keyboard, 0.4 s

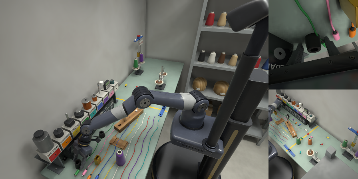R -334 805 444, -31 87 -39, 79 0 -62, 58. Base. Camera 830, -1 57 82, 100 2 0

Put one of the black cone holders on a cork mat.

> f1 x40
